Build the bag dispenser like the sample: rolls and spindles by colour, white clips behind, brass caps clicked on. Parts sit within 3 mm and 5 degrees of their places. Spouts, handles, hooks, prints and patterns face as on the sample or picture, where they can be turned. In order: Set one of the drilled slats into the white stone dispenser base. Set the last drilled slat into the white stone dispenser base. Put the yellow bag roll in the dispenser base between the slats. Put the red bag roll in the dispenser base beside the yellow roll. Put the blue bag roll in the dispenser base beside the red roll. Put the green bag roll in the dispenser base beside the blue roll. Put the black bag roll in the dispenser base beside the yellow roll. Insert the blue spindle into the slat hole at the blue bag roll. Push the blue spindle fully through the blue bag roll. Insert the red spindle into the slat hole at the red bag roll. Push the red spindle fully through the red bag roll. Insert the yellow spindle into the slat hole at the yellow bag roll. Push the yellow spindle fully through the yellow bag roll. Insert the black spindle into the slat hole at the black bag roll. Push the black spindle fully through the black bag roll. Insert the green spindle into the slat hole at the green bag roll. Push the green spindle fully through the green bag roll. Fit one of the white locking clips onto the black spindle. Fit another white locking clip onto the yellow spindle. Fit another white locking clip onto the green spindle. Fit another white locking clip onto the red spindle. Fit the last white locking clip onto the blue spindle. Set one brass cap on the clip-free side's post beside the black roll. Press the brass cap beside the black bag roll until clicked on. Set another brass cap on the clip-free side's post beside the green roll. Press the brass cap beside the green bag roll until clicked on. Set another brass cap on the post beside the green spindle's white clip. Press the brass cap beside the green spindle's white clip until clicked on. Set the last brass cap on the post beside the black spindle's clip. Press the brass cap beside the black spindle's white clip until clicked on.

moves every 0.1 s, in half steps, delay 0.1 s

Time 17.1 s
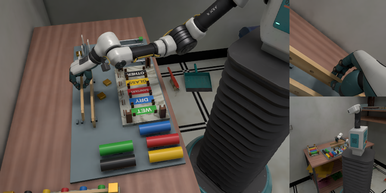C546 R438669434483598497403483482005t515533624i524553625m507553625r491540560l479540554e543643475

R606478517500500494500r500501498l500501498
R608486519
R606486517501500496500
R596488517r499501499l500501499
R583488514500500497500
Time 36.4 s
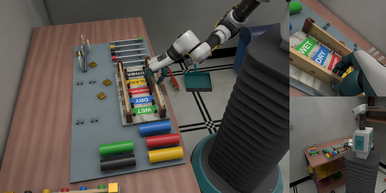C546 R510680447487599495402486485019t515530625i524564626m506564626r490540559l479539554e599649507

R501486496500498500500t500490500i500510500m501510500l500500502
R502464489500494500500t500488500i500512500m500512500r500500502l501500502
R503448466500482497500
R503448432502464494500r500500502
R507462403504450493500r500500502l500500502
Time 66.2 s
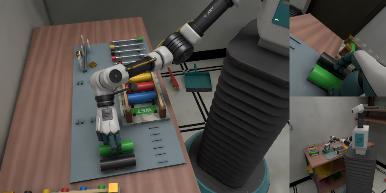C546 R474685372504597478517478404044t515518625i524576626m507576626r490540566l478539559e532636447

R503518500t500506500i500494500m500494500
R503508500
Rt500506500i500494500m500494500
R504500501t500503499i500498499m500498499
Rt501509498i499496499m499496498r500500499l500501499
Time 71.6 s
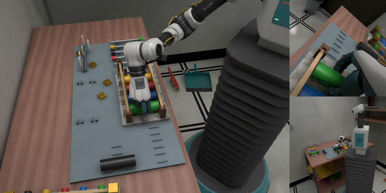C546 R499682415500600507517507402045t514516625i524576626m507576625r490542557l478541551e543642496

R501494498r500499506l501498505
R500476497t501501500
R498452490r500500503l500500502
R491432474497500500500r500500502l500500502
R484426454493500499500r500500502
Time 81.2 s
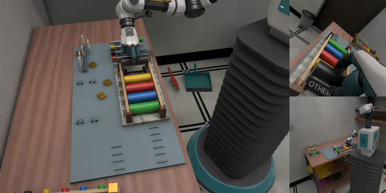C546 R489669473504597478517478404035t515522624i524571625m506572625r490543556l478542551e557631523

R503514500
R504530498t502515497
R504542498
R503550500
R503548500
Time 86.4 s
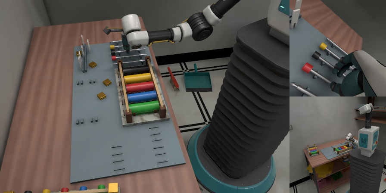C546 R477680506501600500483500598017t515531624i524562625m506563625r490540566l479539559e561642495

hold
hold
hold
R503506500
R504518501
R504528501
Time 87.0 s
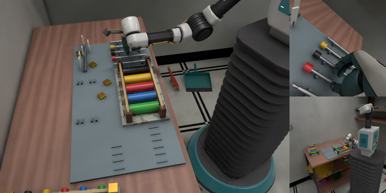C546 R477682506501600500483500599017t515531624i524562625m506563625r490540566l479539559e561643495

R504532501
R503524500
R503512500t500506500i500496500m500495500
R501502498499500502500
R503500500i500496500m500495500
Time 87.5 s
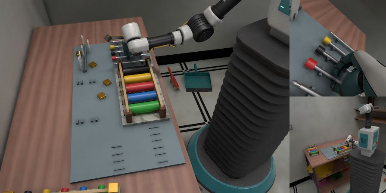C546 R478689506500600500483500599010t515535625i524559625m506559625r490540566l479539559e562643495

R503500500t500505500i500496500m500495500
R503498500t500501500i500496500m500499500
Rt501503499i499500500m500499499
Rt501510497i499498499m499496498r500500499l500500499
Rt502516494i499495498m499493497r500500497l500500497
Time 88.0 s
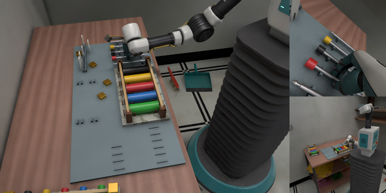C546 R478689506500600500483500599007t515535625i524557626m507557625r490540566l479539559e562643495

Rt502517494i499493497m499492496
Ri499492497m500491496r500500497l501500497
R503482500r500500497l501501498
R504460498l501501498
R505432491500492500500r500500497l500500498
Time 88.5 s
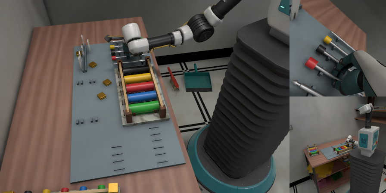C546 R478688506500600500483500599005t515537624i524557625m507557625r490540561l479540555e562643495

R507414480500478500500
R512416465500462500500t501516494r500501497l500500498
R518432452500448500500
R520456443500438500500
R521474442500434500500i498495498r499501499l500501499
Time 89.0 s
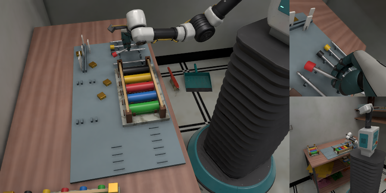C546 R480670498500600500455500590000t516542623i523553624m507555625r491541558l479540552e566646497

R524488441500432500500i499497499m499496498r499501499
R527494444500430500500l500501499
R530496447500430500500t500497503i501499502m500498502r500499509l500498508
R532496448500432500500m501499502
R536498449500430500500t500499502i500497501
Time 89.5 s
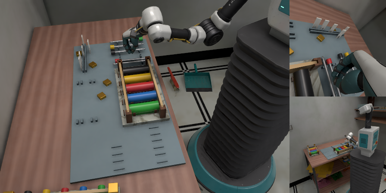C546 R486668484500600501413500549000t515543624i524553626m506552625r490540562l478539556e577652499

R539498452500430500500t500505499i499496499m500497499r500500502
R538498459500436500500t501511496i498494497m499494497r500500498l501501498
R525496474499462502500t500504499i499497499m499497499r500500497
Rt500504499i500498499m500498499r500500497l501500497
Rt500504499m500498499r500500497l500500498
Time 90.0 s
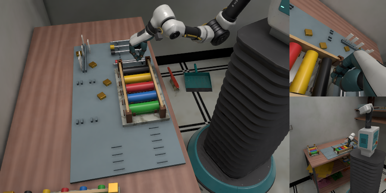C546 R493668475499600501400499503000t515543625i523552626m506551625r490540563l479540558e584654504

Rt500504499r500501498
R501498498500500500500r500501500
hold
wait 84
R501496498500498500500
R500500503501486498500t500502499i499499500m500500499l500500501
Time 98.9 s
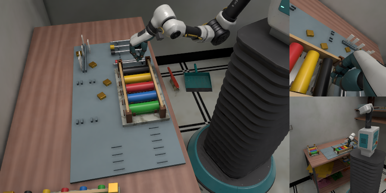C546 R493668475499600500400499503000t515543625i524552625m506551625r490541562l479540556e584654504

R498504509501472498500t500496499i500504500m500505500r500500502l500500502
R493508518501456496500t500490500i501509500m500510500r500499503l501499502
R489510522500444494500t500489500i501509500m500510500r500499503l501499502
R490512523501436493500i500507500m500507500l500500502
R490514523502434494500r500500501
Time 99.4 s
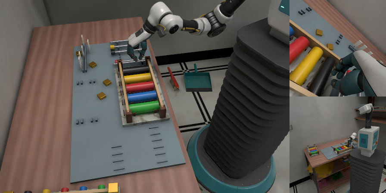C546 R491671479503600502405503470012t515533624i525560626m506561625r490540565l479539559e579647523

R490514523502434494500
R489512522502434494500
R489512522502434494500
R490512521504434495500t500502500i500499500
R492514522505434497500t500501500m500499500
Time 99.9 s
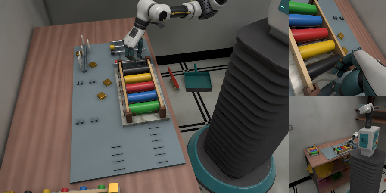C546 R488675486505600508441510420016t515532624i524562625m506562625r490540566l478539560e571636534

R492514522505434497500
R492514522505432497500
R492512522506434500500
R493512520506438500500
R494510519506446500500
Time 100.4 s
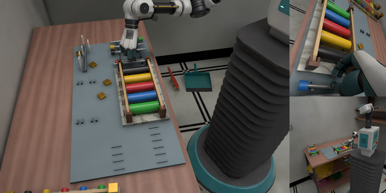C546 R486679492501599514489514402014t516533624i524561625m506562625r490540566l478539560e561634526

R497508513506456500500
R498504511504468501500
hold
R500496503502494501500
hold
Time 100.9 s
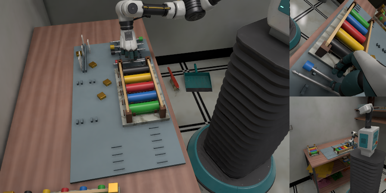C546 R484681494497599517517517403014t516533624i524561625m506562625r490540566l478539560e557633520

R503496500
hold
R504502498
R504512498
R506522500
R506530500
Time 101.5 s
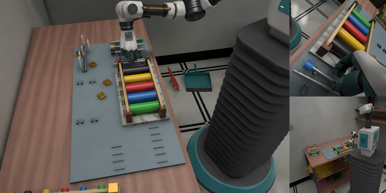C546 R485684495497598517517517403014t516533624i524561625m506562625r490540566l478539560e557633519

R504528498
R504520498
R501508498t499505500i500495500m500495500
R503504500
R503506503t500505500i500494500m500496500
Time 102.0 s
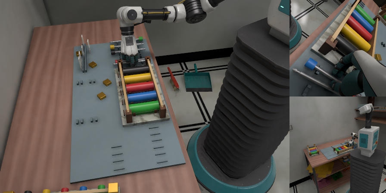C546 R485688494497599517517517403008t515535625i524558626m506558625r490540566l478539560e557634518

Rt500499500i500494500m500495500
Rt501505498i499498499m500499499
Rt501512496i498496498m500497498r500500498l501500498
Rt502518494i498494497m499495497r500500497
Ri498493497l501500497
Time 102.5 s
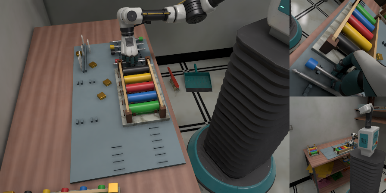C546 R485689495497598517517517403005t515537624i524556626m506556625r490540564l479539558e557635518

Ri498492497m499494497r500500497
Rr500500497l501500497
Rr500500497
R503494497r500500497l500500498
R501494496r500501497l500500498
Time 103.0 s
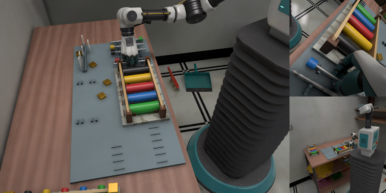C546 R485689495497598517517517403005t515537624i523556625m506556625r490540560l479539555e558635518

hold
Rr500501498l500501498
hold
hold
R504472498r499501499l500501499
R504446495
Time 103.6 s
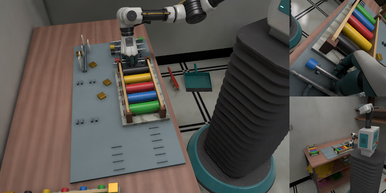C546 R485689494497598517517517403005t514537624i523556625m506556625r490541557l479540552e557634518

R505414488
R508402475496500499500t502515495i499492497r500501499l500501499
R514406446493500499500
R520424422490498497500
R529448401487498497500
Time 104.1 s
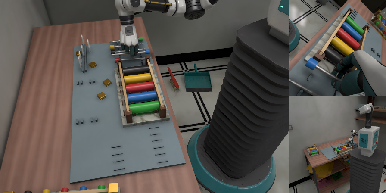C546 R487668484497599513518513403005t514537624i524556626m506556625r490543556l478542551e556632520

R537468395487498497500
R550486398487500497500
R561494405486500498500
R574498414484500497500
R583500421484500497500
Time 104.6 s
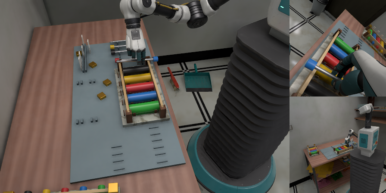C546 R498664461499600502519503402004t514537624i524556625m506556625r490543556l478542551e561640511

R592502429487500497500
R599502437487500497500
R605506448487500497500
R607512455487502497500
R605526464489502498500
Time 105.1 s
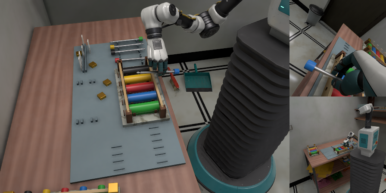C546 R521665445501600491519491402004t514537624i524556625m506556625r490543556l478542551e578651509

R598538468489502498500
R581556477491502498500
R560566483494500498500
R535564490496500499500
R515550495
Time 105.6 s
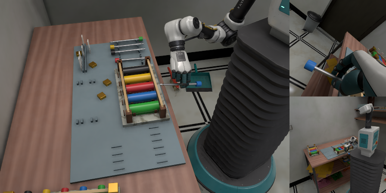C546 R542680438502598483517483403004t514537624i524556625m506556625r490543556l478542550e600659505

R504526498500500500500
hold
hold
hold
R492480501
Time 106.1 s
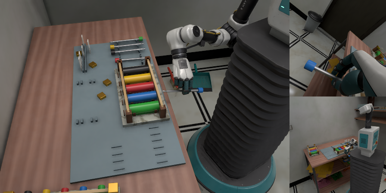C546 R542683438503598483517482403004t514537624i524556625m506556625r490543556l478542551e602659505

R478464505
R457460510503498500500
R444470516504498501500
R438476518504498501500
R436478519503498500500
